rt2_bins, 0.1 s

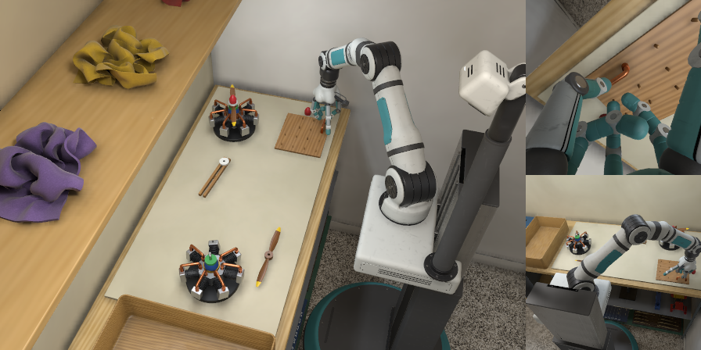R 394 -505 84, 0 6 -100, 100 1 0, 21, tips 0 -18 147, 112 -36 129, 11 15 147, -11 15 147, 20 7 93. Base. Camera 172 1082 1487, 19 -64 -74, -96 -28 0

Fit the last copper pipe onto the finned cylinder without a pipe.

0 128 128 122 128 128 128 222 128 128 128 128 128 128 128 128 128 128 128 128 128 128 128 128 128 128
